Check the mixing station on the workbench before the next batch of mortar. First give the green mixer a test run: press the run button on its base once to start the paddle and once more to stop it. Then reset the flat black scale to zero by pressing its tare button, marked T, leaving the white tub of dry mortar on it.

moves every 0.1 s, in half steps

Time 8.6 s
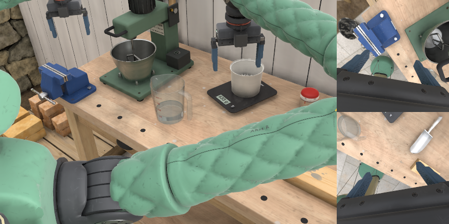C538 R540645487500600500600500507110e587596369 L403653570500600500600500507110e301614496

R497496496500500500460 L497496496
R495498505502500500460
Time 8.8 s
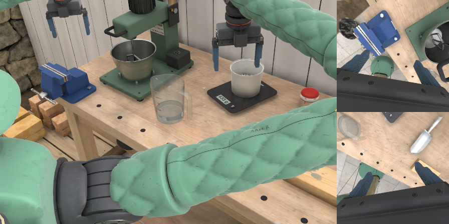C538 R540645487500600500600500507093e587596369 L403653570500600500600500507110e300614496

R491502518504498501460
R481508544506496501460
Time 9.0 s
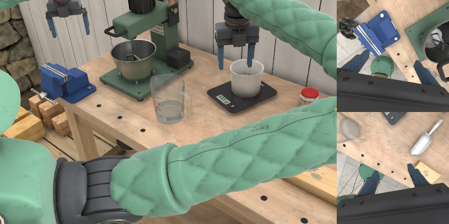C538 R539646490499600502600500508070e588596371 L403653570500600500600500507110e300614496

R468516573511496502460
R463522588513494504460e517542598
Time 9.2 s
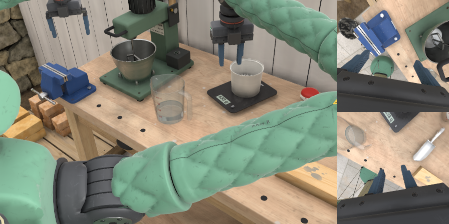C538 R536648499499600505600501509029e589598378 L403653570500600500600500507110e301614496

R463520588515494503460e505520588 L498498498
R468516581515494503500e482464568
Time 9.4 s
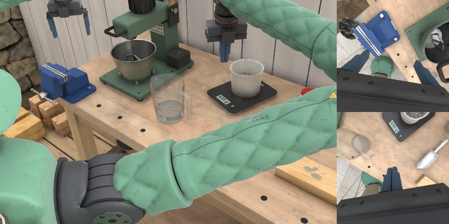C538 R533651508497599510599502511000e590602387 L403654571500600500600500507110e301614496

R462516582517494503500e469440568
R458516587517494503500e471456578 L495494495
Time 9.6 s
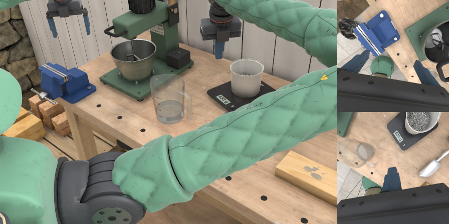C538 R530652515496599514599502513000e587595392 L403653570500600500600500506110e300614496

R458522595517494505500e473472588
R459526605519494505500e470474593
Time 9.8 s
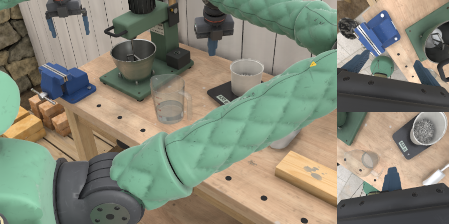C538 R525656528494598520599503516000e584591400 L402653570500600500600500507110e300614496

R460526607519492505500e468474593
R458524605519492505500e464478596 L499498496
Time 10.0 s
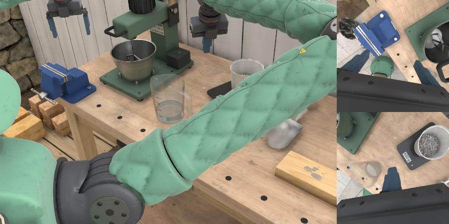C538 R521659539492596526598503519000e581589409 L403653571500600500600500507110e301614496

R455524603519492505500e460482598
R455526601519492505500e458488599
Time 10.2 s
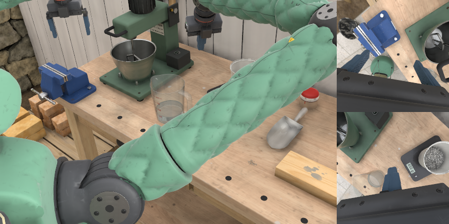C538 R518661548490595530598504521000e577586418 L403653571500600500600500507110e300614496

R455526601519492505500
R455528603519494505500
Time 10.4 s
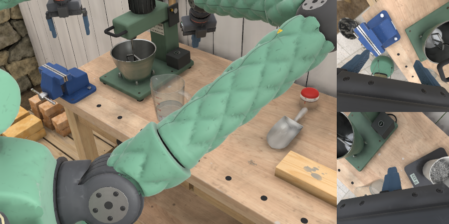C538 R513664558488593535597504524000e573585426 L402653570500600500600500507110e300614496

R455530603519494505500
R457532603519492505500
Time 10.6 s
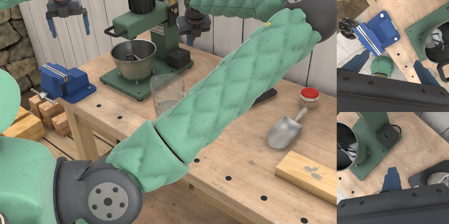C538 R508669572485590541596504527000e569585435 L403653570500600500600500507110e300614496

R459532601519492505500
R457534601519492505500
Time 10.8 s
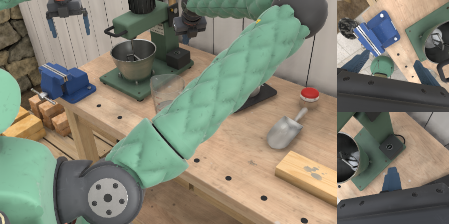C538 R505672580483588545596504529000e565587444 L403653570500600500600500507110e300614496

R458538597519494505500
R459544592515494503500
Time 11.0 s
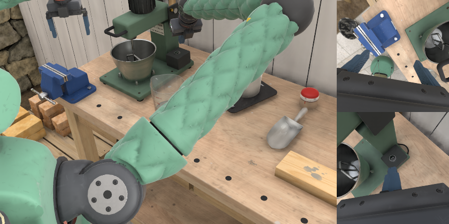C538 R500678593480584551595504532000e561589452 L403653570500600500600500507110e300613496

R464542575511496502500
R474540557
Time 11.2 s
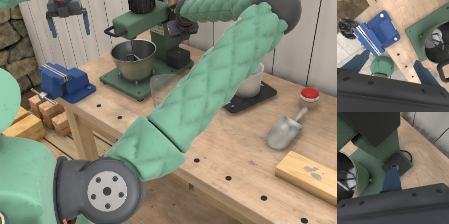C538 R496683601479582552594503533000e557592460 L403653571500600500600500507110e300613496

R484530535
R489520518
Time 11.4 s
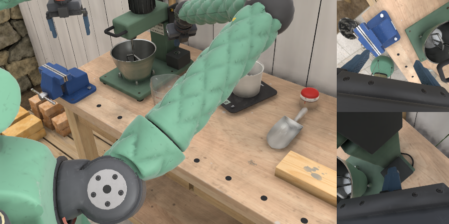C538 R496686604479582553594503533000e554594464 L403653571500600500600500507110e300613496

R493508505 L499496496
hold
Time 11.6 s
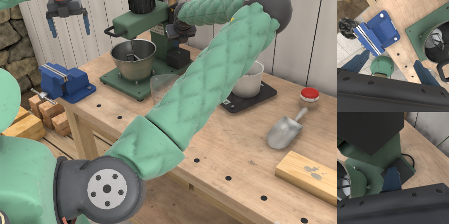C538 R495688605478582553594503533000e553595466 L403653570500600500600500507110e300613496

hold
hold
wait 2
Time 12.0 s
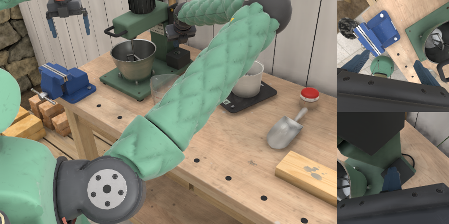C538 R495688605478582553594503533000e553595466 L403653570500600500600500507110e300613496

R497492494 L497496496
hold
